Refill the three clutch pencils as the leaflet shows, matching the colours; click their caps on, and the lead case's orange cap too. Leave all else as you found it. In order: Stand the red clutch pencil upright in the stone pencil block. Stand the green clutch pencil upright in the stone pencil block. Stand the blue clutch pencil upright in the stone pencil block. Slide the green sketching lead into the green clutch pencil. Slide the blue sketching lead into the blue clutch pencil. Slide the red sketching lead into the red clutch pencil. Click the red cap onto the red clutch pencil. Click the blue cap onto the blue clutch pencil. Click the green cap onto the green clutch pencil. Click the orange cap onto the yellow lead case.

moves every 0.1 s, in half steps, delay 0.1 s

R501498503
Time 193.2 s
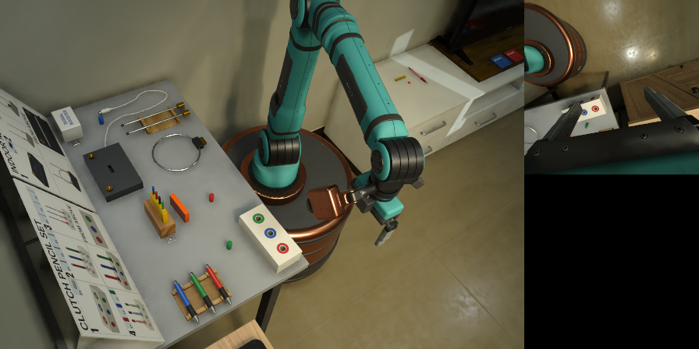C551 R587734401500600500550500413110

R497498501498498499500
R488500497497494501500
R473502493493484501500
R453506487488474504500
R439510481483466504500
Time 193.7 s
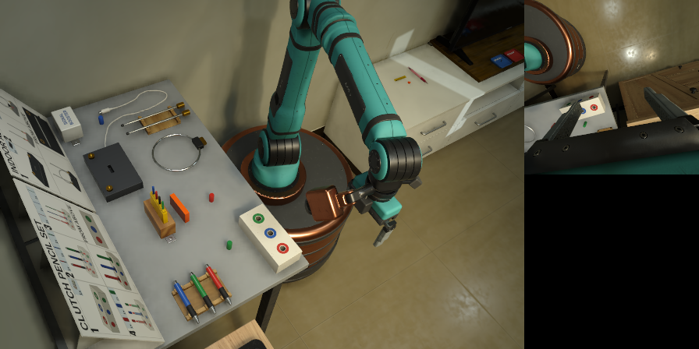C551 R585734400500600499553499415110

R427512478481462505500
R421512476479458504500
R419514477478458506460
R419514477476456505460
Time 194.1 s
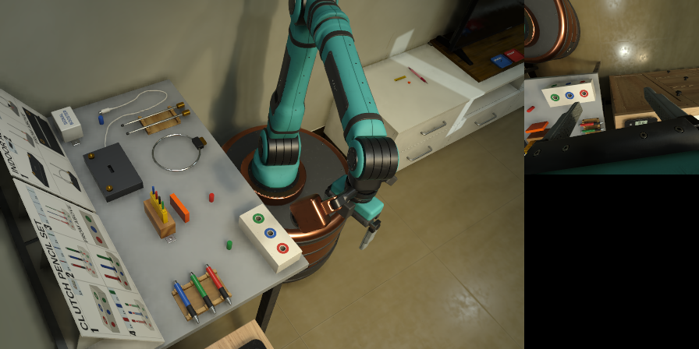C551 R573737396499599489571493429110

R418516479478458506460
R418516479476456505460
R416518482478456506470
R418520483476456505500
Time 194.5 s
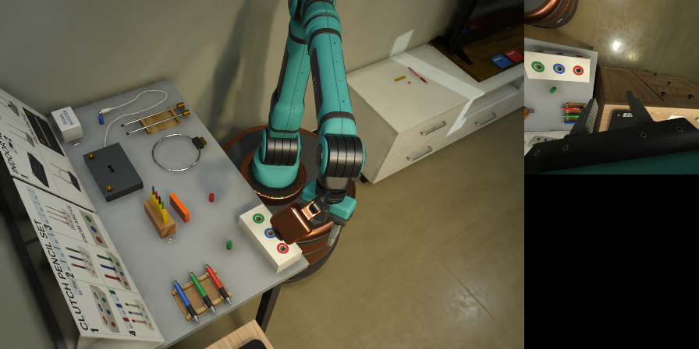C551 R559740392501597476587487452041

R417522485479458504500
R417522485477458503500
R416524489479458504500
R417526491478456506500
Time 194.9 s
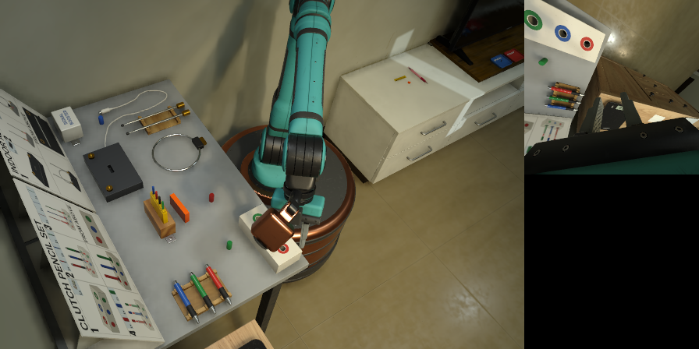C551 R545744389507593465596485478032

R416528493478456506500
R418530494478458506500
R418534494478458506500
R417542496479458504500
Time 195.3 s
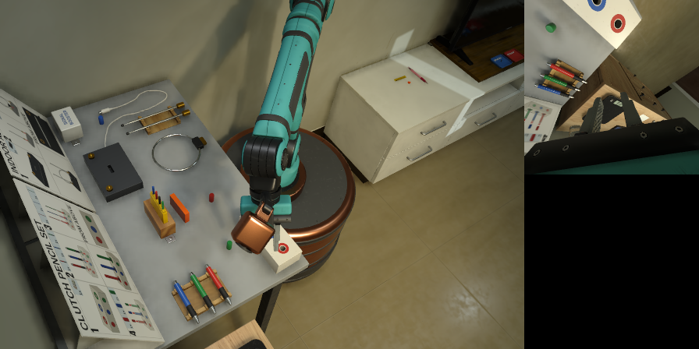C551 R530749387514589456599487506032

R416550498479456504500
R416560499479456504500
R417566502478456506500
R423572502481460505500
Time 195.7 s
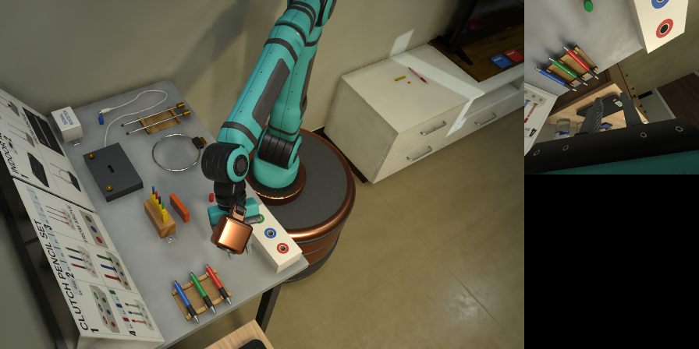C551 R516758387524583450594492533032

R433574505483464504500
R451566503488474504500
R472556504
R490538504497494501500
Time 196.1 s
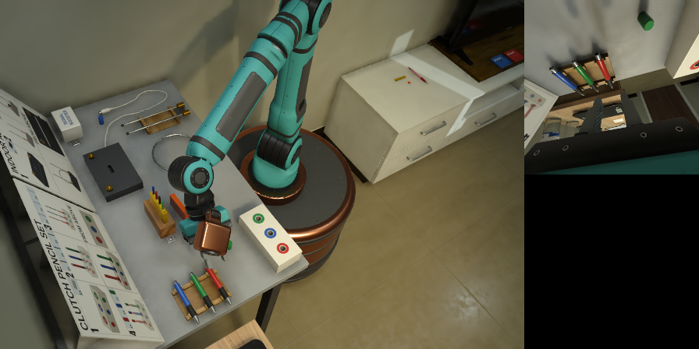C551 R503770387534578448585499553032

hold
hold
hold
hold
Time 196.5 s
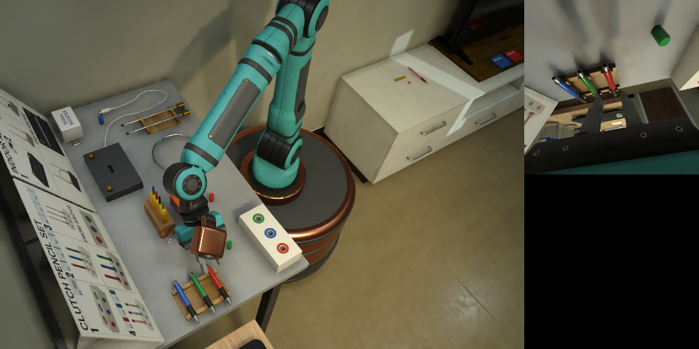C551 R502776387535578448583500555032

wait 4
R501496503
R500494504
hold
hold
hold
R502498501
R504506500
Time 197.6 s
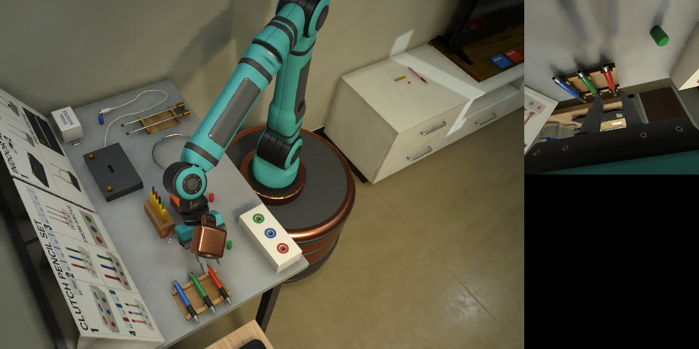C551 R502775388535578448583500555032

R506514496
R509530493497498501500
R513540490
R510544491
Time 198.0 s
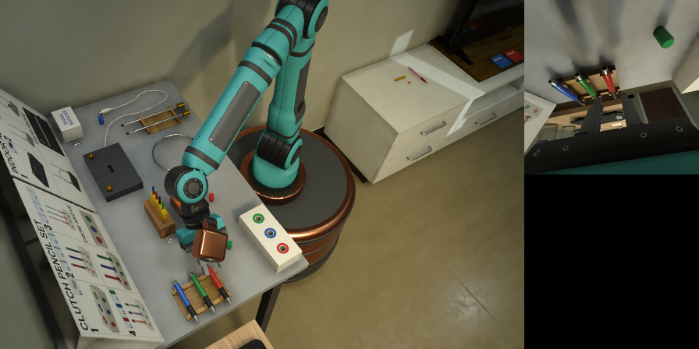C551 R503779387535578448583500556032

R506542496
R502534501
R501528503
hold
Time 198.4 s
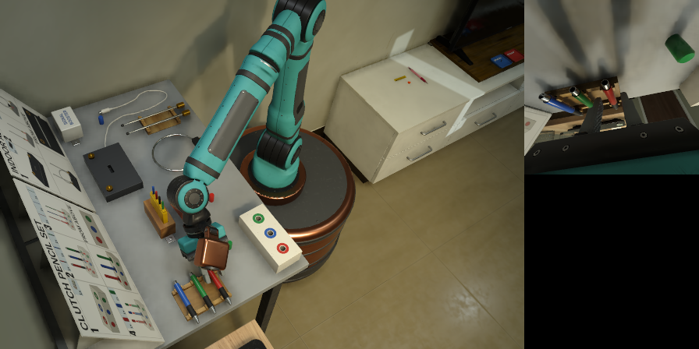C551 R504786385535578447583501556032

R501506503
hold
hold
hold
R501498503500500500468
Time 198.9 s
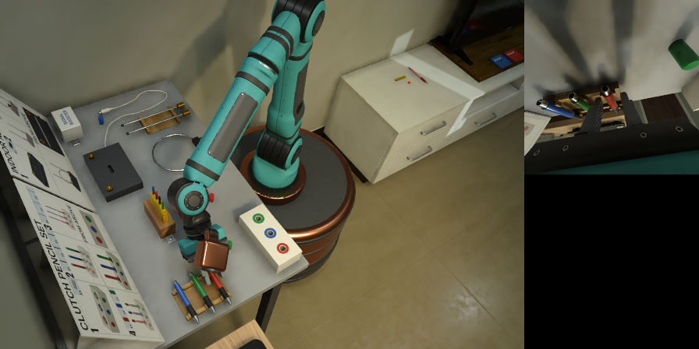C551 R504788385535578447583501556032

hold
hold
hold
hold
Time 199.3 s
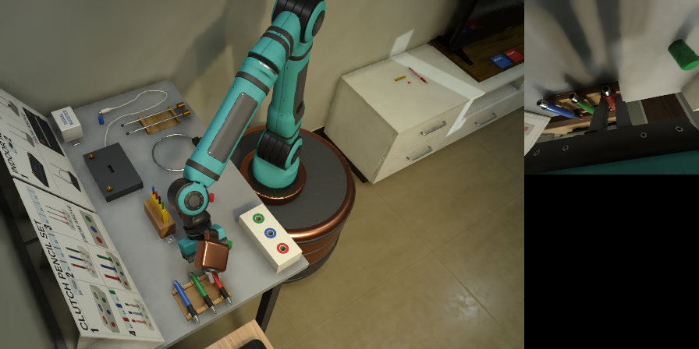C551 R504788386535578448583501556013

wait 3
R499482502
R501466503
R507442505500494506500
R516430509501490513500
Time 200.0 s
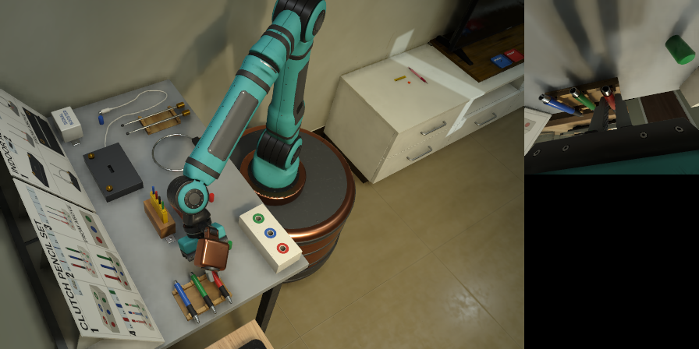C551 R504785386535578448583501556013

R525430513503482525500
R531440515504476532500
R532450516504472536500
R534456517504472536500
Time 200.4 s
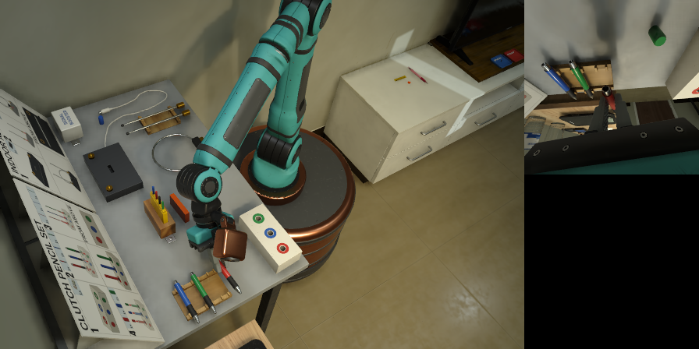C551 R508774387528583453575511565013

R534460518504472536500
R534464518502472536500
R532468518502472536500
R532470518504472536500
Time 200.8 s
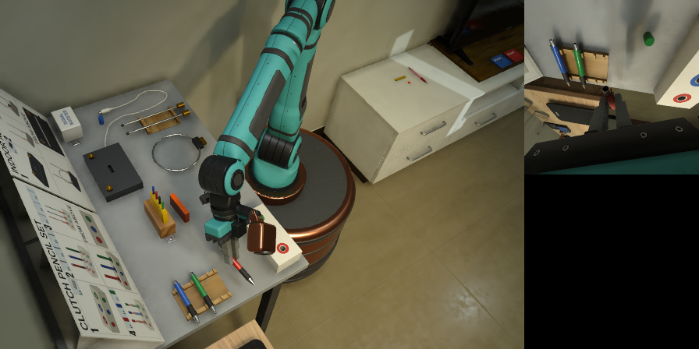C551 R514768390517590459559524577013

R532472518504474536500
R534474518504474536500
R532478518504472536500
R531478519504472536500
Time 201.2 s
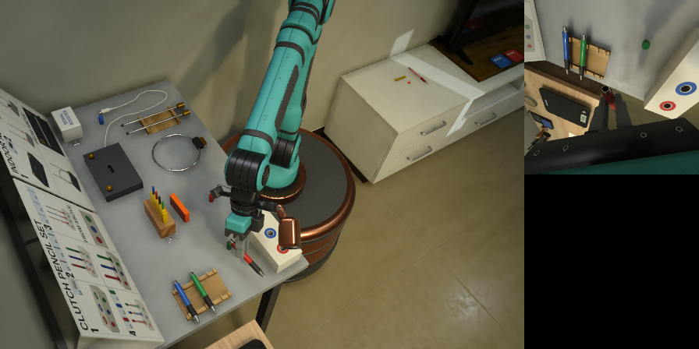C551 R520764392503593463539533586013

R531480519504472536500
R531480519504472536500
R532480518504472536500
R530480517504472536500
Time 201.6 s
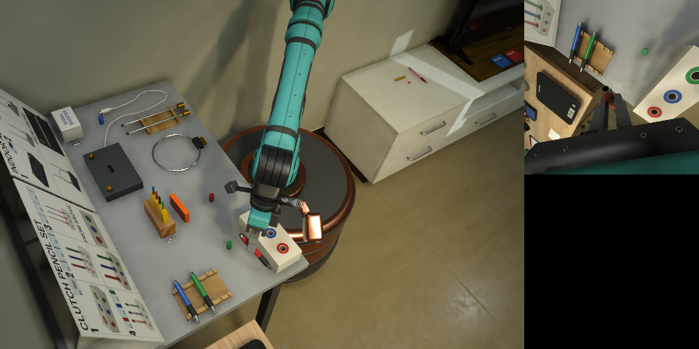C551 R525761395488593465515536592013

R530480517502472536500
R529480519502472536500
R531480519502472536500
R529480519504472536500
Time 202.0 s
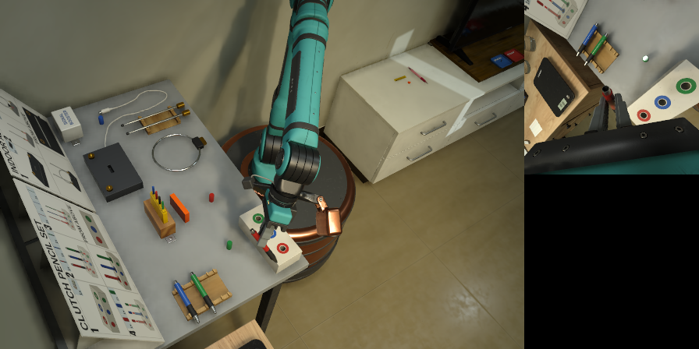C551 R530758398474590464492535593013

R530482517504472536500
R530482517504472536500
R531480519504474536500
R531482519504474536500
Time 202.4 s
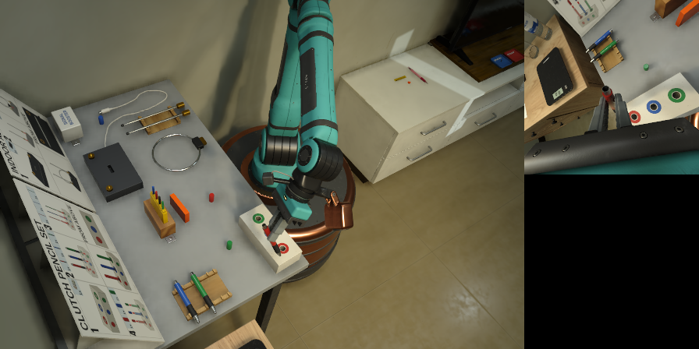C551 R535755400461583461469528591013

R529482519504472536500
R530482517504472536500
R530482517504472536500
R529484519502472536500
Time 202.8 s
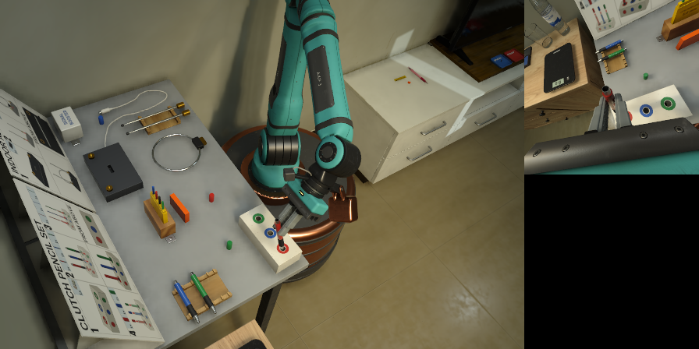C551 R540752403450575456449516585013

R528494516503474534500
R526506515502478531500
R518522510502486520500
R510530506500492511500
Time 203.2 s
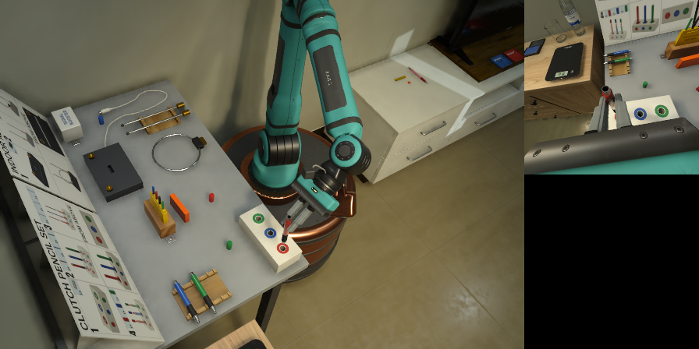C551 R545752405443565450435502576013

R503524503
hold
hold
hold
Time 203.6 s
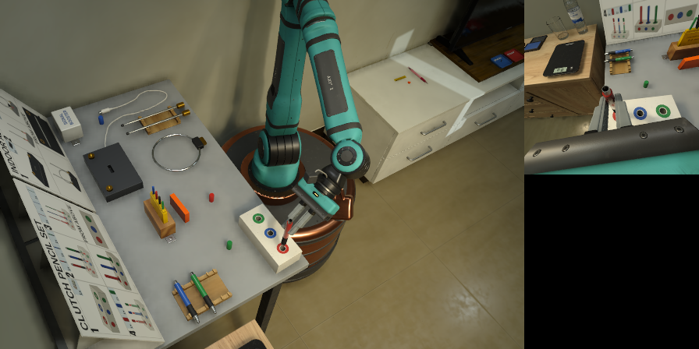C551 R545756406442563448433500575013

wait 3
R504508506
R507520509499500502500
R505534509
R504542506
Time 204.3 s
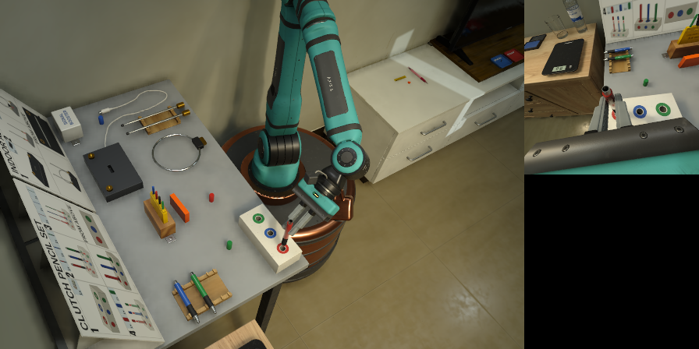C551 R546758406442563448433500575013

R501546503
R501546503
R501540503
R501534503
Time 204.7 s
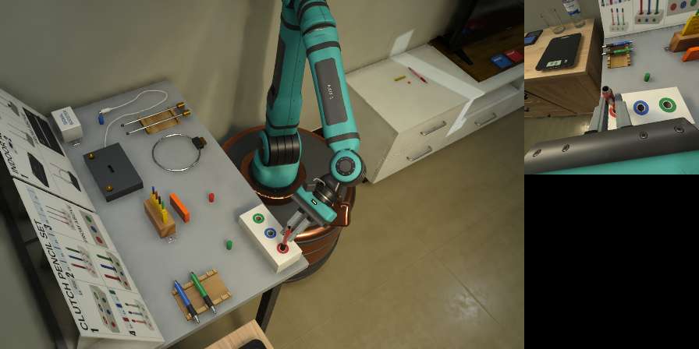C551 R546766407442563448434500575013

R501520503
hold
hold
hold
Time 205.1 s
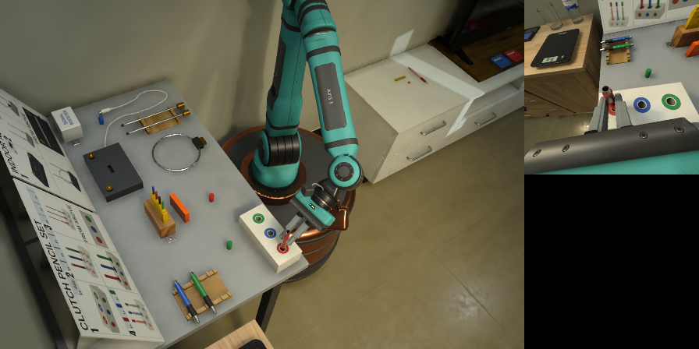C551 R546770407442563448433500575013

R499498502500500500517
hold
hold
hold
hold
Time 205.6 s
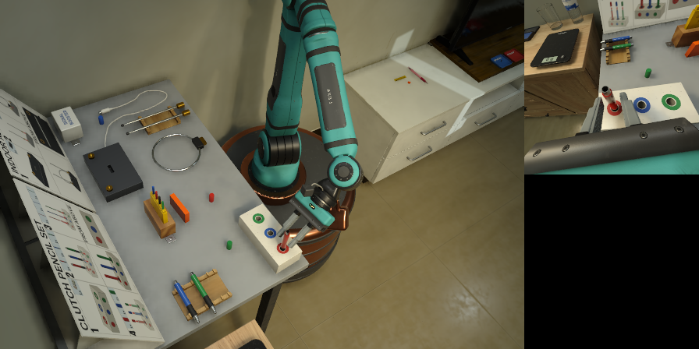C551 R546770407442563448433500575030

hold
hold
R501482503
R501464503
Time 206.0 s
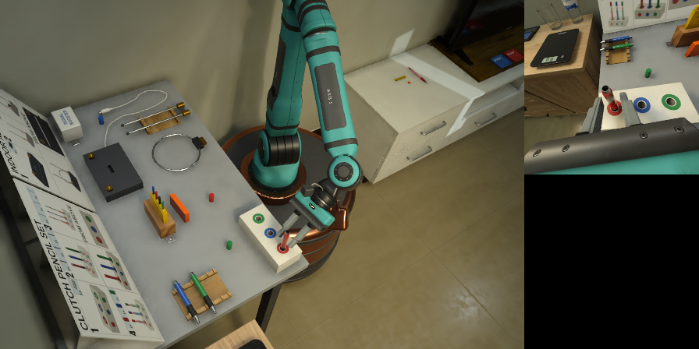C551 R546770407442563448433500575030

R499430502501502498500
R496408498500504496503
R485418494498512484500
R475448487496520472500
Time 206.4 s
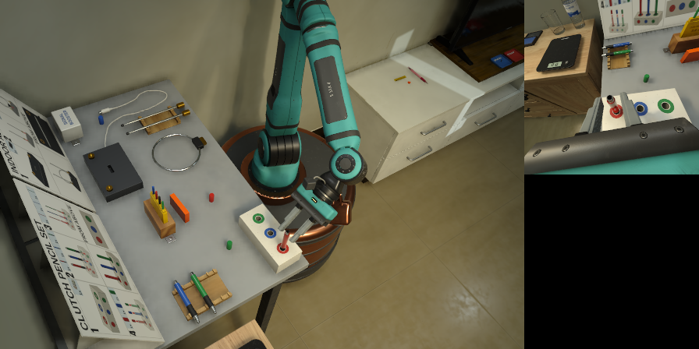C551 R546761406442563449434500575033

R466480482495526465500
R464496478496528464500
R463504480496530464500
R465504481496530464500
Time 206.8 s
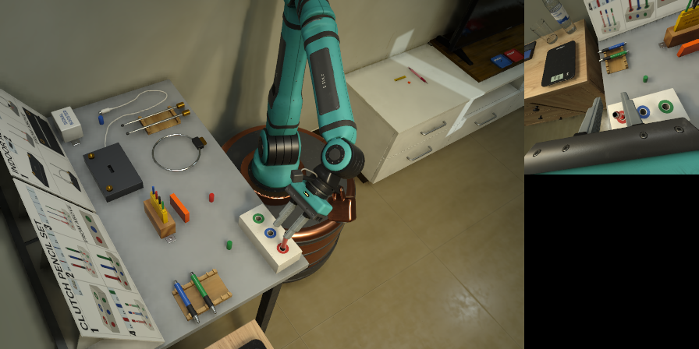C551 R541755404448572455446513583033

R465504481494530463500
R465504481494528463500
R462506482496528464500
R462506482497528462500
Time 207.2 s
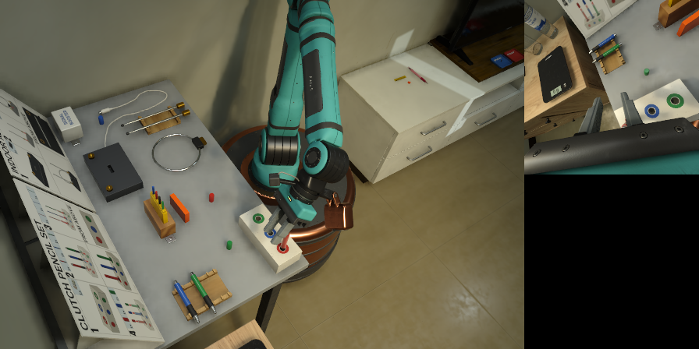C551 R534756400458582461466526590033

R462506482497528462500
R463506480494528463500
R462506482496528464500
R462506482496528464500
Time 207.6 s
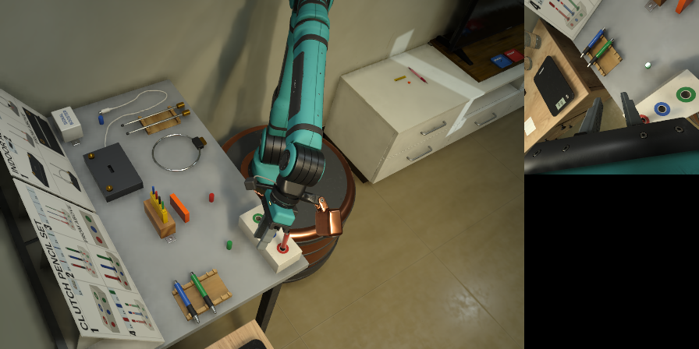C551 R528758396472589465489534594033

R462506482496530464500
R462508482494530463500
R462506482494530463500
R461508484495528461500
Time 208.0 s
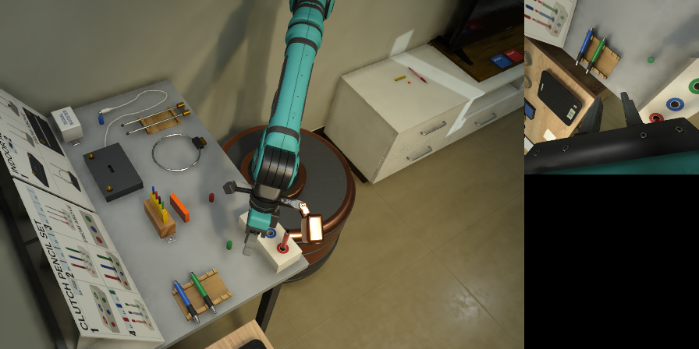C551 R521759393486593466514536592033

R459510483497528462500
R459508483496528464500
R459508483496528464500
R459510483496528464500
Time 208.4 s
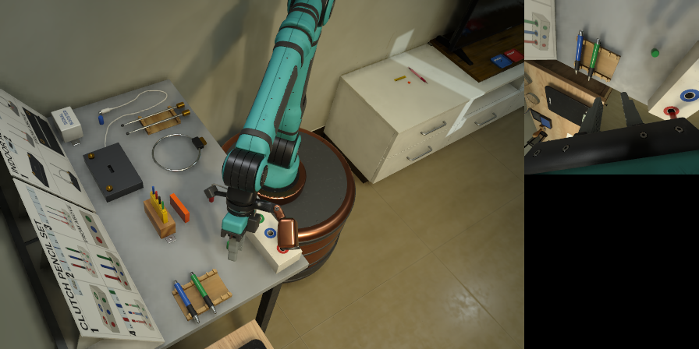C551 R514761390502593464538533587033

R459512483496528464500
R459512483496528464500
R459514483494528463500
R457516484494530463500
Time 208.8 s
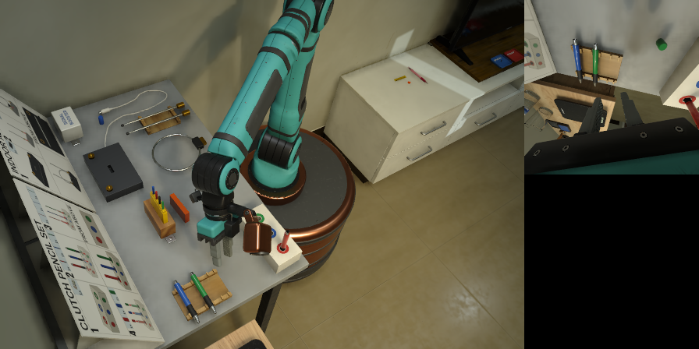C551 R507764386516590460558524578033

R457520484495530461500
R457522484496528464500
R458528487495526465500
R462534488495524470500
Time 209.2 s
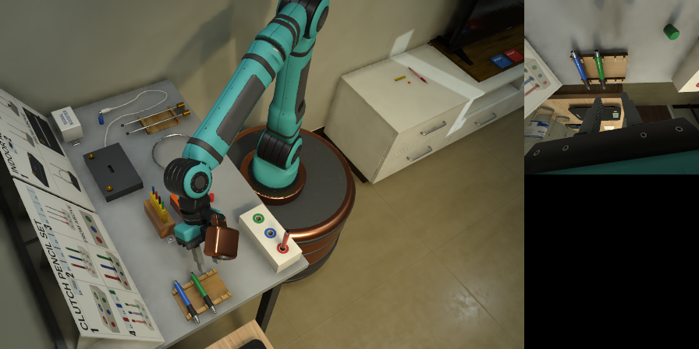C551 R499767383529584453575511565033

R473536493498516478500
R486536496498510488500
R496524498
hold
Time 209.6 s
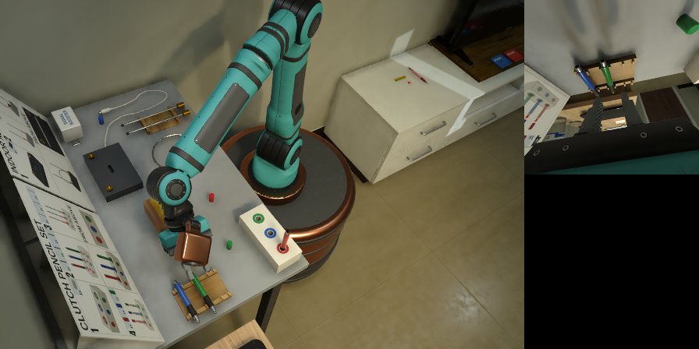C551 R494774381535578448583500556033

R501500503500500500500
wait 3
R499498502
hold
hold
R503510499
